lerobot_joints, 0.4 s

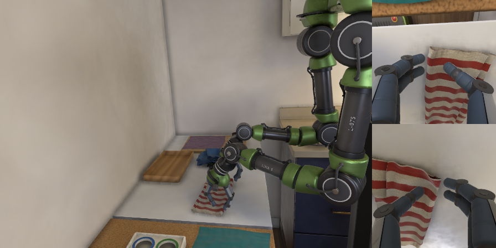R joints -1 -15 113 7 -59 169, 431 -205 43, 0 0 -100, -98 -18 1, 32, tips 0 -25 145, 12 24 146, -12 24 147. L joints -32 -3 101 -16 -62 -154, 462 18 43, 0 0 -100, 99 -15 0, 30, tips 0 24 145, 12 -23 147, -12 -23 146. Torso joints 687. Base. Camera 355 928 644, 22 -94 -27, -97 -21 -9
{"right_j1.pos": -0.9, "right_j2.pos": -15.5, "right_j3.pos": 113.2, "right_j4.pos": 7.0, "right_j5.pos": -58.6, "right_j6.pos": 168.7, "right_grip.pos": 25, "right_thumb_x.pos": 0.0, "right_thumb_y.pos": -25.3, "right_thumb_z.pos": 145.4, "right_index_x.pos": 11.5, "right_index_y.pos": 24.1, "right_index_z.pos": 146.4, "right_middle_x.pos": -11.5, "right_middle_y.pos": 23.6, "right_middle_z.pos": 146.9, "left_j1.pos": -31.5, "left_j2.pos": -2.6, "left_j3.pos": 101.2, "left_j4.pos": -16.3, "left_j5.pos": -61.8, "left_j6.pos": -154.2, "left_grip.pos": 24, "left_thumb_x.pos": 0.0, "left_thumb_y.pos": 24.4, "left_thumb_z.pos": 145.5, "left_index_x.pos": 11.5, "left_index_y.pos": -23.1, "left_index_z.pos": 147.1, "left_middle_x.pos": -11.5, "left_middle_y.pos": -23.1, "left_middle_z.pos": 146.5, "t1.pos": 687.4, "forward.pos": 0.0, "left.pos": 0.0, "turn_left.pos": 0.0}

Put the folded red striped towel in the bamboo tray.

{"right_j1.pos": -1.0, "right_j2.pos": -15.5, "right_j3.pos": 109.0, "right_j4.pos": 7.2, "right_j5.pos": -54.2, "right_j6.pos": 168.4, "right_grip.pos": 26, "right_thumb_x.pos": 0.0, "right_thumb_y.pos": -25.8, "right_thumb_z.pos": 145.5, "right_index_x.pos": 11.5, "right_index_y.pos": 24.6, "right_index_z.pos": 146.7, "right_middle_x.pos": -11.5, "right_middle_y.pos": 24.1, "right_middle_z.pos": 147.0, "left_j1.pos": -31.5, "left_j2.pos": -2.7, "left_j3.pos": 97.0, "left_j4.pos": -17.0, "left_j5.pos": -57.5, "left_j6.pos": -152.8, "left_grip.pos": 24, "left_thumb_x.pos": 0.0, "left_thumb_y.pos": 24.3, "left_thumb_z.pos": 145.6, "left_index_x.pos": 11.5, "left_index_y.pos": -23.5, "left_index_z.pos": 146.7, "left_middle_x.pos": -11.5, "left_middle_y.pos": -23.5, "left_middle_z.pos": 146.8, "t1.pos": 687.4, "forward.pos": -0.1, "left.pos": 0.0, "turn_left.pos": 0.0}
